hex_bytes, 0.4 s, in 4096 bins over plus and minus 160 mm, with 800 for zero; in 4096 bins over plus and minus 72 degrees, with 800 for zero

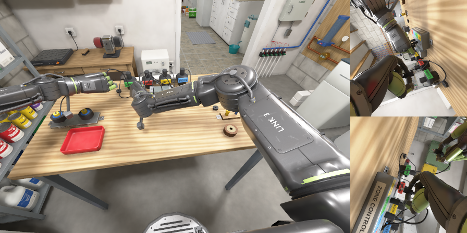R -137 422 550, 35 41 84, -91 -4 40, 2, tips 18 34 105, 20 58 107, 7 45 63, -10 43 56, -22 42 51. L -292 366 532, 8 41 91, -100 3 8, 2, tips 18 -35 105, 18 -58 107, 6 -45 62, -10 -43 55, -22 -42 51. Base. Camera 504, 0 74 67, 100 0 0

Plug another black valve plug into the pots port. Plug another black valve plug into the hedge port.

8238008167F780E7F3FFF800800800800800800800800800800800800800800800800800800800800800FFF800800800800800800800800800800800800800800800800800800
